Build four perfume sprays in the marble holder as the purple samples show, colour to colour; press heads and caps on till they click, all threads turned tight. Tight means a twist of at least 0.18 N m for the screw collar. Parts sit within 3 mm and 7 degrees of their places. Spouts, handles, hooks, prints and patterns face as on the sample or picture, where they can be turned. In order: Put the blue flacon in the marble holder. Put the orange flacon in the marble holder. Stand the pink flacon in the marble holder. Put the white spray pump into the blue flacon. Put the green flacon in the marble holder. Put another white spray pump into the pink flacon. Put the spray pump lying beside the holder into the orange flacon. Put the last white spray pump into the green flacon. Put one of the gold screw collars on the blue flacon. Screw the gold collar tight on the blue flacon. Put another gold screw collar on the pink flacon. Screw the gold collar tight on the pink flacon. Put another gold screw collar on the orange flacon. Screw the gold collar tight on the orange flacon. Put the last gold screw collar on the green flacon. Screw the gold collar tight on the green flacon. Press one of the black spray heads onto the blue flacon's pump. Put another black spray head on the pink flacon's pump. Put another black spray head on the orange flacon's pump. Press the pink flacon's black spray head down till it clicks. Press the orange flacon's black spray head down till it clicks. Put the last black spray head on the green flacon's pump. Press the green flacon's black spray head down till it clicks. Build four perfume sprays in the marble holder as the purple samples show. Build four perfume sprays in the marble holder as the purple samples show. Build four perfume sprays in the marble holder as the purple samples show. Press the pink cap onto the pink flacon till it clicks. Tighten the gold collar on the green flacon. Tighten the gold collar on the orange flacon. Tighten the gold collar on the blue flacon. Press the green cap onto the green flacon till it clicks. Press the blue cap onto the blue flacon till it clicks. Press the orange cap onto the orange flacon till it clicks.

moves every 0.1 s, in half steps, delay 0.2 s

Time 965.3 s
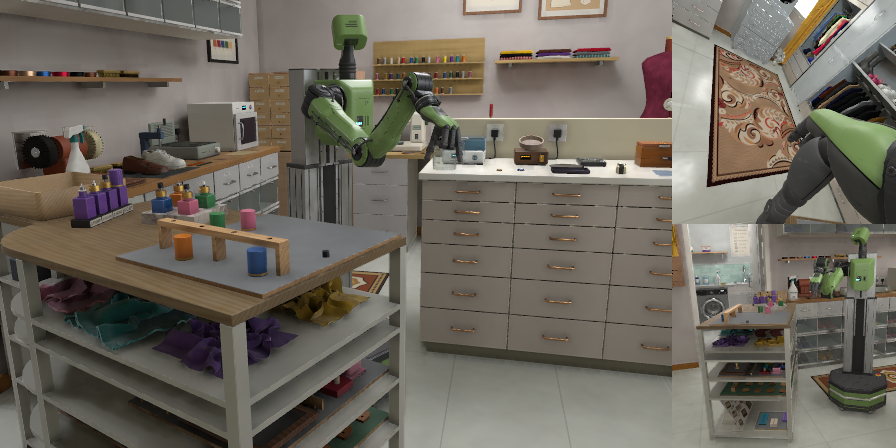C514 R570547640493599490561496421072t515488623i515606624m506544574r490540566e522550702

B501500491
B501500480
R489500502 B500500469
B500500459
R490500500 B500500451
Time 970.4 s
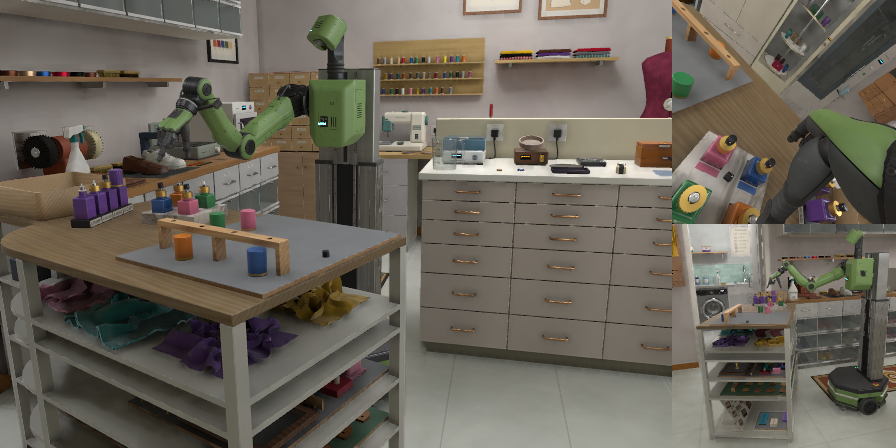C514 R380548667487599503455497411071t515488623i515605624m506544574r490540566e411549741

R489568495500492497500t500511500i500494499
R488566499500492497500t500511499i500491499
R485558504t500511500i500490500
R479548510498496499500t500511500i500489500
R476538513498496499500t500510500i500488500
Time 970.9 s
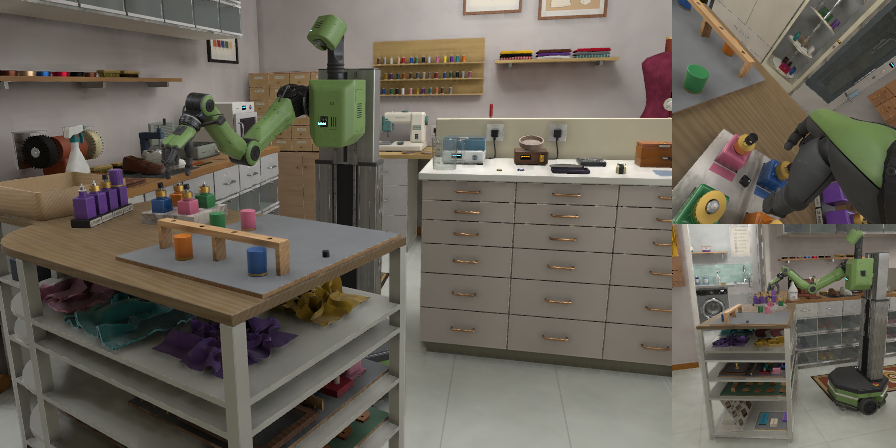C514 R384561662487599502460497408043t515508625i515588626m506544574r490540566e415555742

R474522516t500509500i500488500
Rt500508500
Rt500504500i500494500
Rt500503500
Rt500501499i500497499
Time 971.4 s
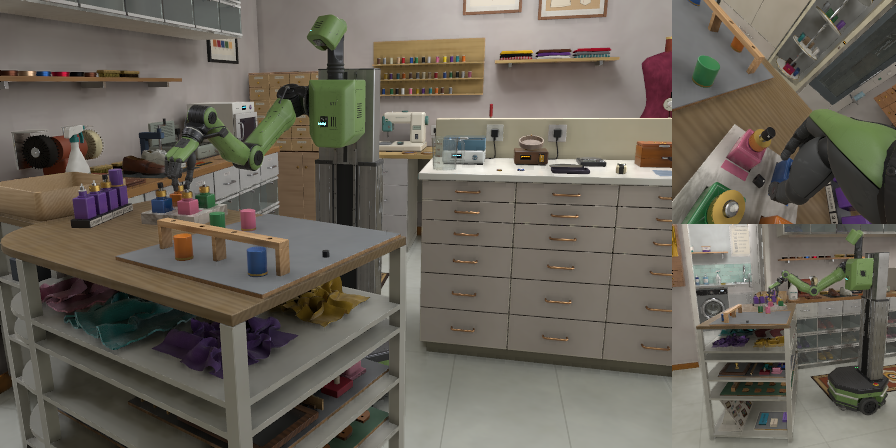C514 R385568661487599502462497408019t515523625i515570626m506544574r490540566e417558744

Rt501509498i501490497m500500499r500500499
Rt500503499i500496499m500500501r500499500
Rt500510498i501490498m500500498r500500498
Rt501517495i502484495m500500497r500500497
Rt500496502i499507502m500500501r500500501
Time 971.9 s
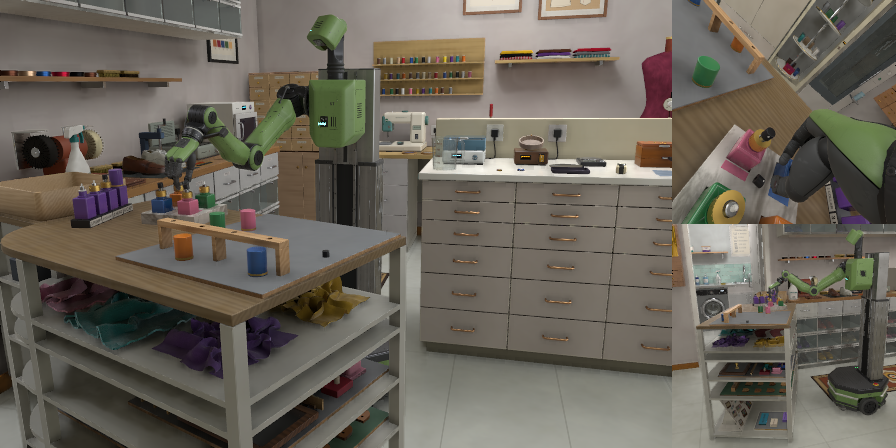C514 R385568661487599502462497408007t516530623i516561624m506544574r490540565e417558744

Rt499490503i498513503m500500502
hold
hold
hold
hold
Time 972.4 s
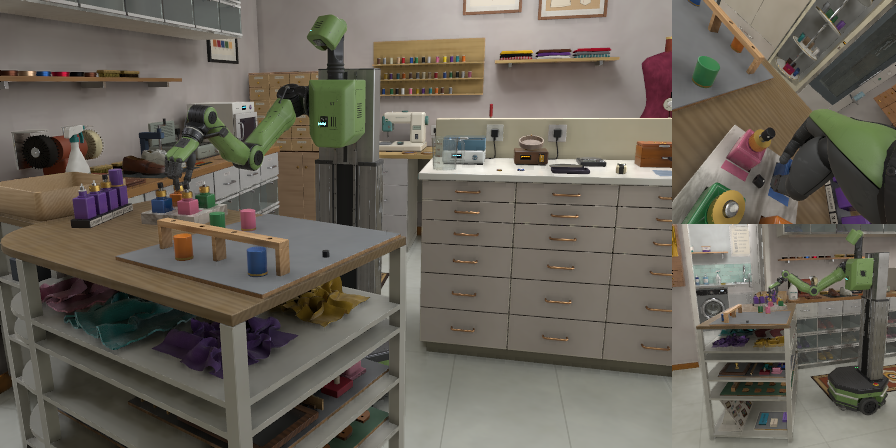C514 R385568661487599502462497408010t515529624i515565625m506544574r490540566e417558744

hold
R469512517
R469522517
R470528518
R470528518
R471528517
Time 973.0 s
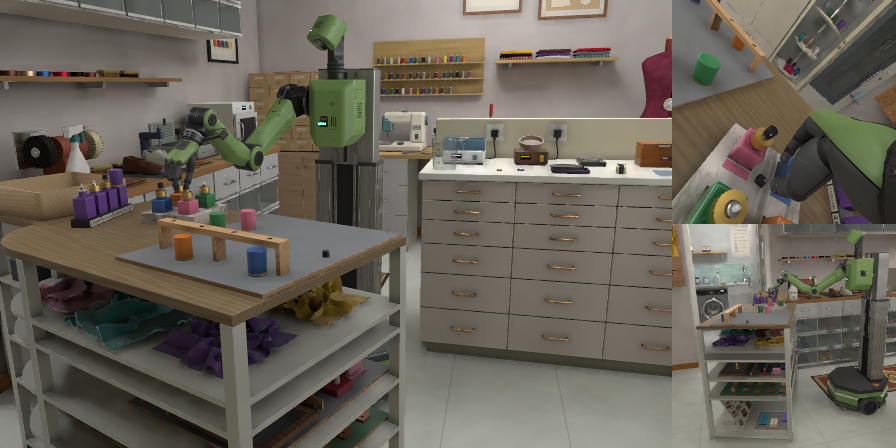C514 R385570661487599502462497408012t515528624i515565625m506544574r490540566e417559744

R471528517
R470528518
R469528517
R469526517
R469522517
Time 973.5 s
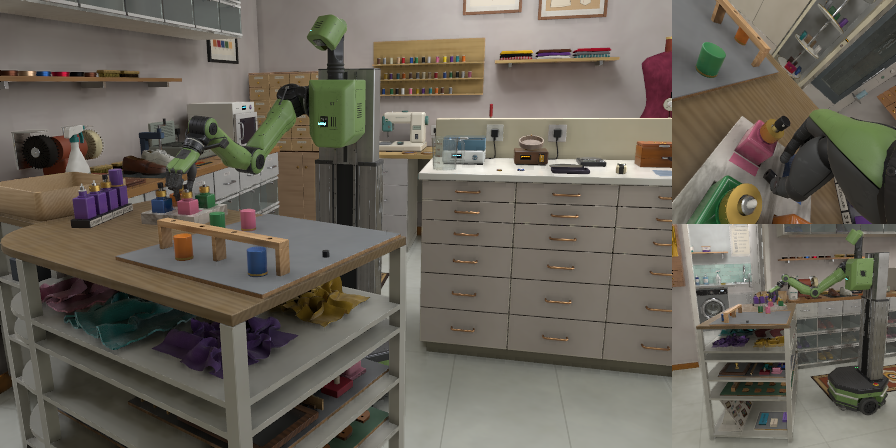C514 R385577661487599502462497408012t515528624i515565625m506544574r490540566e418562746

R470520518
R470518518
R470514518
R469512517
hold
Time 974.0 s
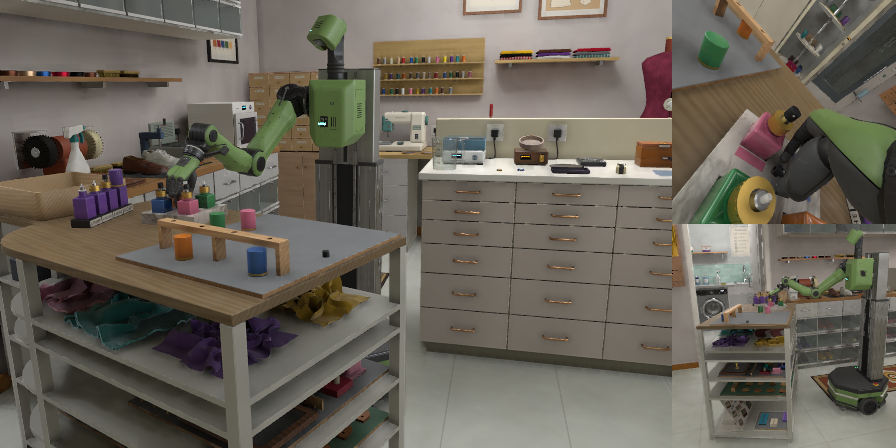C514 R385582661487599502462497408012t515528624i515565625m506544574r490540566e418564747

hold
R471504517
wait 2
Rt500505500i500496500
hold
Rt500506500i500496500
Rt501505500i501496500
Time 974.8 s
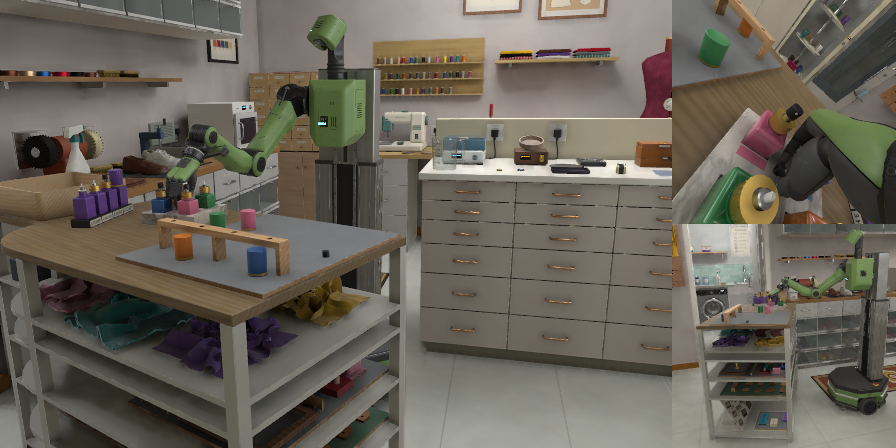C514 R385582661487599502462497408010t514529625i515564625m506544574r490540566e418564748

Rt501506500i501496501
Rt501502499i500499500
Rt501506498i500495498r500500499
Rt501510497i501490496m500500497r500500497
Rt502514496i502488496
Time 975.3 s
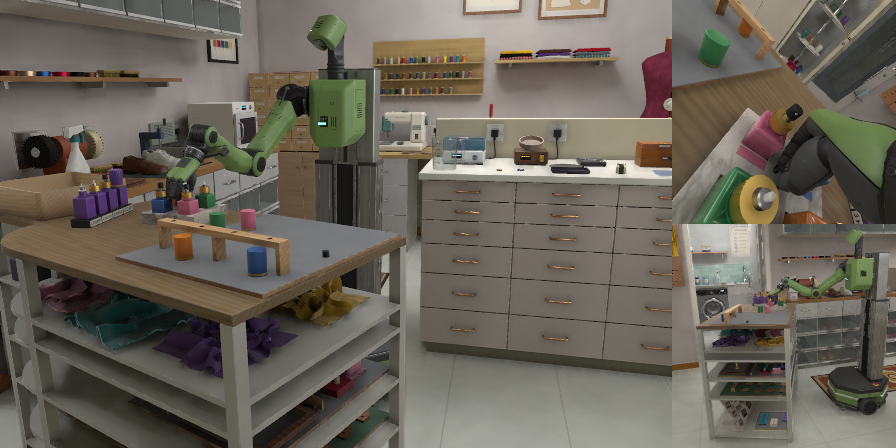C514 R385582661487599502462497408004t515533625i516561626m506544574r490540566e418564748

Ri502489496m500500497r500500497
Rt502514496i502488496m500500497r500500497
Rm500500497r500500497
Rm500500497r500500497
hold
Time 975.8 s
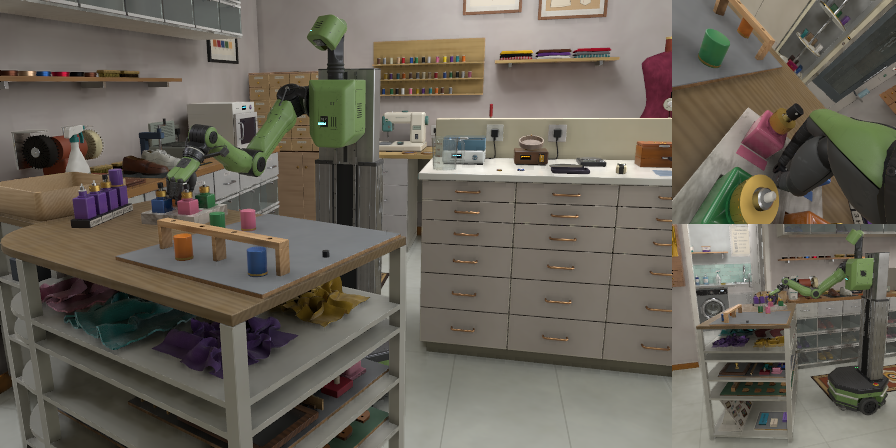C514 R385582661487599502462497408003t515534624i516559625m507544569r490540561e418564748

Rm500500497r500501497
Rr500499502
Rr500499502
hold
Rr500499501
hold
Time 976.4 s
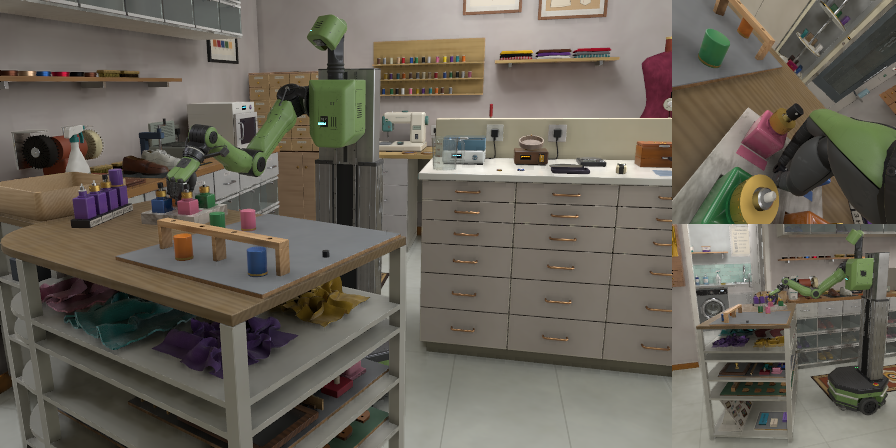C514 R385582661487599502462497408003t515534624i516559625m507544565r490539561e418564748

Rr500499501
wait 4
R471490517
R471474517
R471452517
R471442517
R470434518
R470434518
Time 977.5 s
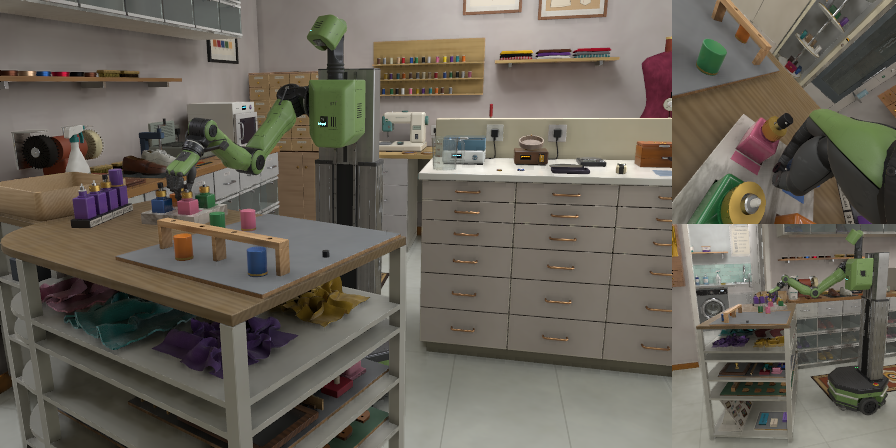C514 R385576661487599502462497408003t515534624i516559625m507544565r490538561e418563746

R469438520
R469448520
R469472520
hold
R469504520
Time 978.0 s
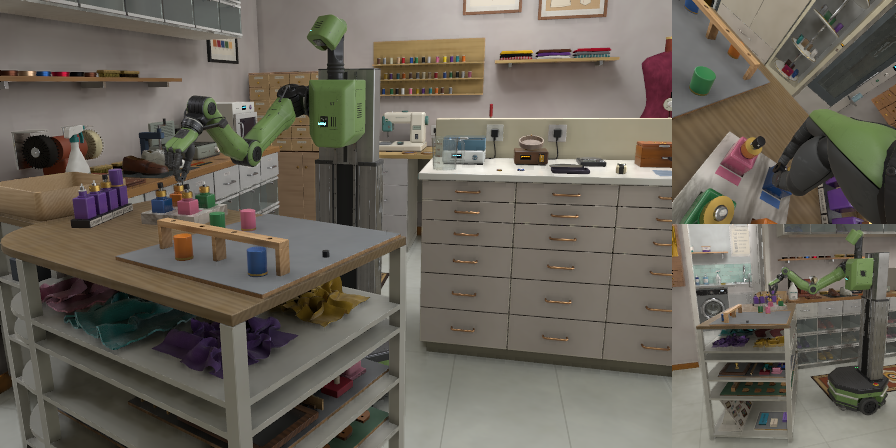C514 R385560661487599501462496408003t515534624i516559625m507544565r490538561e416555742

hold
hold
R470498518e499496502
R470486518e499484502
R470472518e499470502
R469460520e499460502
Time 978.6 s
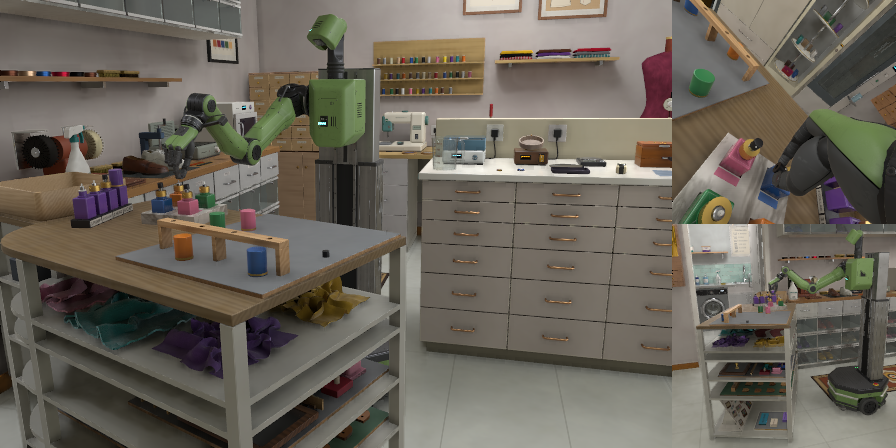C514 R385559661487599502462497408003t515534624i516559625m507544565r490538561e416554741

R469450520e498452499
R469446520e498450499
R467452519e500452500
R467454519e500454500
R467458519e500456500
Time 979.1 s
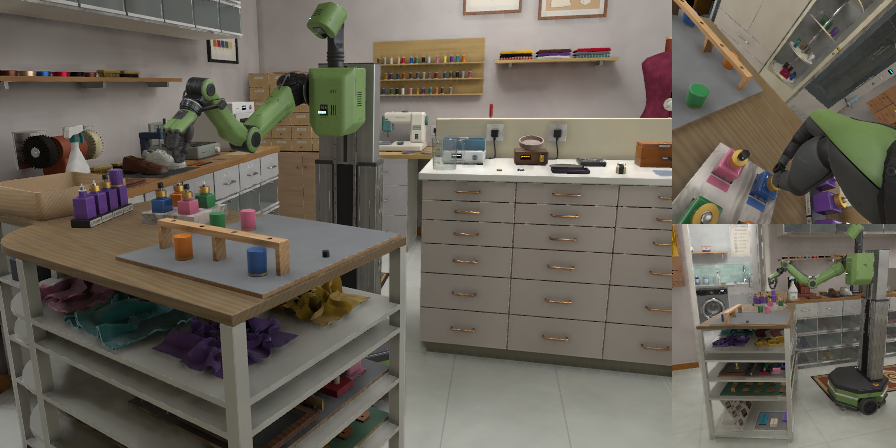C514 R386546661487599502462497408003t515534624i516559625m507544565r490538561e416543741

R469458520e500458500
R468462522e500462503
R468462522e500462503
R466464520e500460503
R466458520e500456500
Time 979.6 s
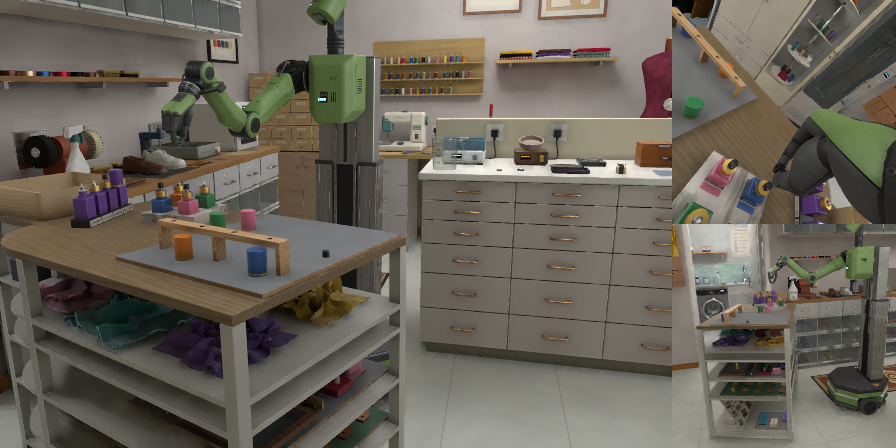C514 R386535661487599502462497408003t515534624i516559625m507544565r490538561e416531741

R466460520e502458501
R466456520e500458500
R466462520e502460501
R466464520e500462503
R466474520e503468507
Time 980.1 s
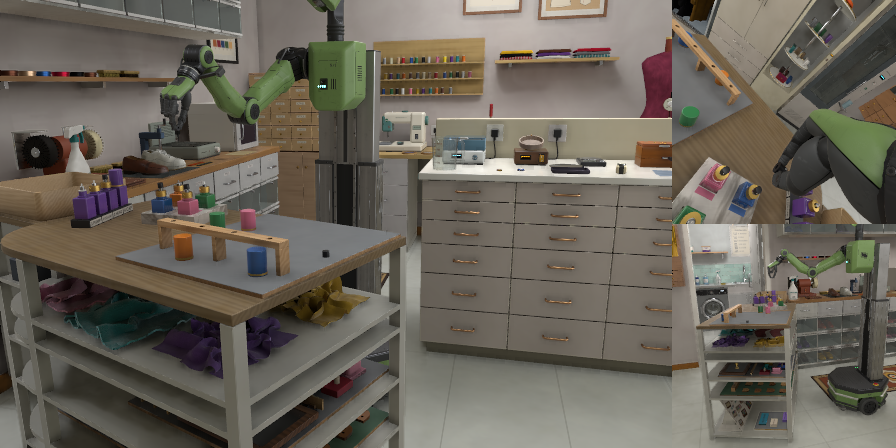C514 R386523661487599502462496408003t515534624i516559625m507544565r490538561e416520741

R466484520e502478504
hold
hold
hold
hold
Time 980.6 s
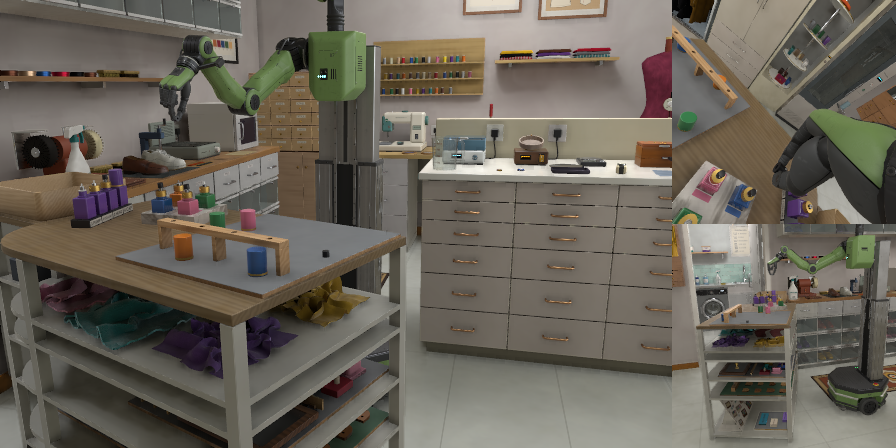C514 R386518661487599502462497408003t515534624i516559625m507544565r490538561e416512741

hold
B500500502
B500500507
B500500517
B500500528
R469502520 B500500539
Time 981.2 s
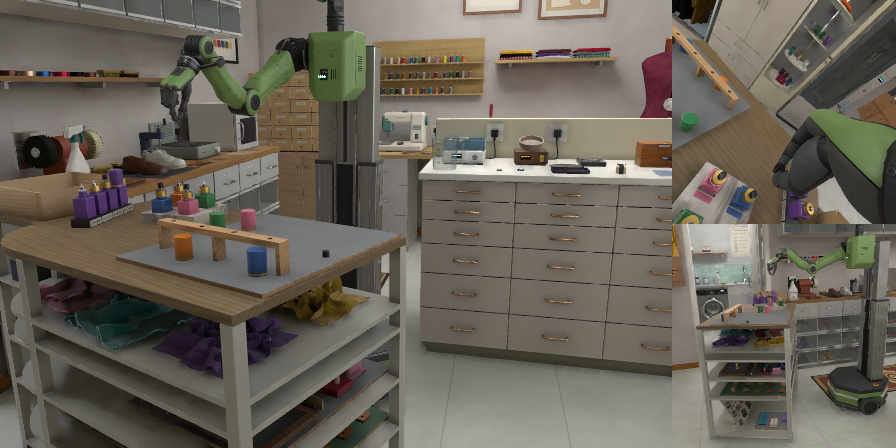C514 R387518660487599502463497407003t515534624i516559625m507544565r490538561e416512741

B500500548
R469504517500498497500 B500500557
B500500564
B500500571
B500500576
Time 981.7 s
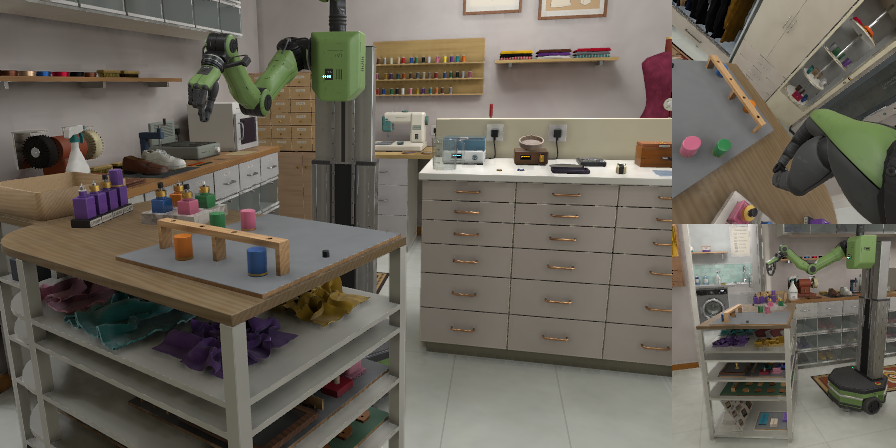C514 R413518644487599500478497403003t515534624i516559625m507544565r490538561e427512730

B500500581
R462502510 B500500584
B500500586
B500500586
B500500586
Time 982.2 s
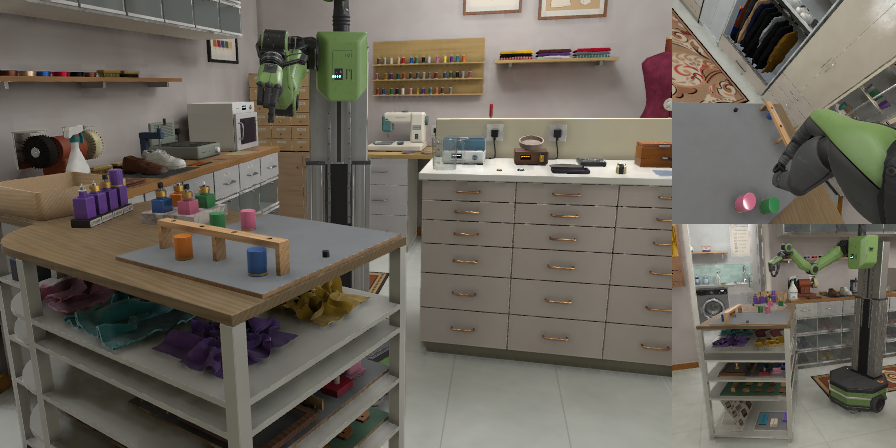C514 R462518627488599496506497400003t515534624i516559625m507544565r490538561e451512714

B500500584
B500500580
B500500575
B500500570
B500500562
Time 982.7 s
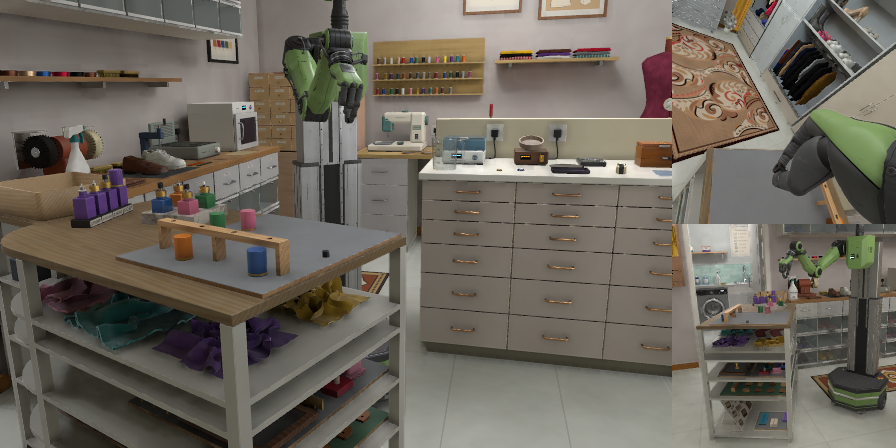C514 R514519624490599493535497407003t515534624i516559625m507544565r490538561e481514706

B500500554
B501500545
R493500503 B501500536
B500500525
R493498507 B499500515
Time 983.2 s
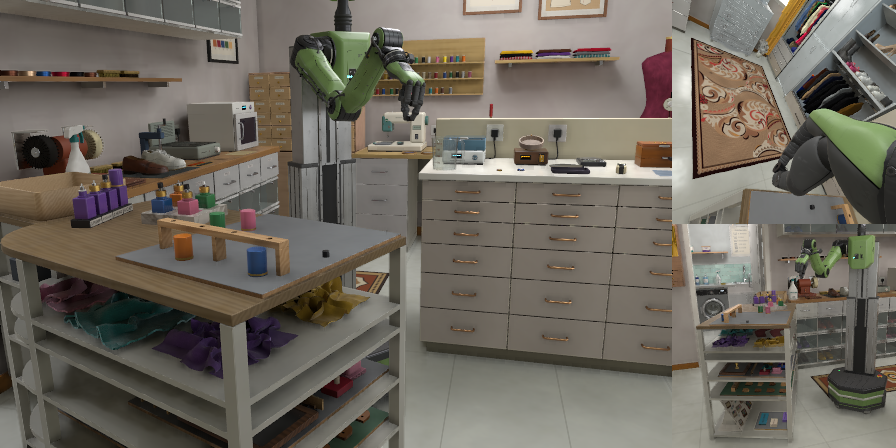C514 R550519630492599492553497415003t515534624i516559625m507544565r490538561e504514705

R486498502 B501500505
R487500498 B507500500
B516500499
B526500500
B536500500
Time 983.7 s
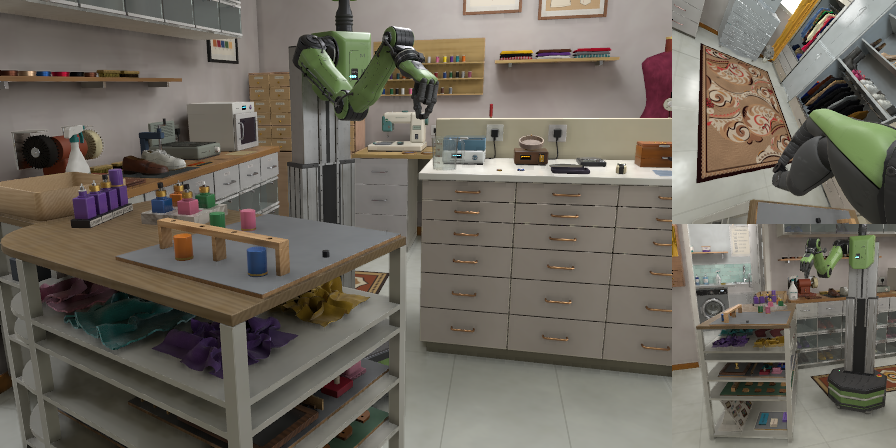C514 R556518632492599491556497417003t515534624i516559625m507544565r490538561e509514705

B545500500
B552500500
B559500500
B564500499
B569500499
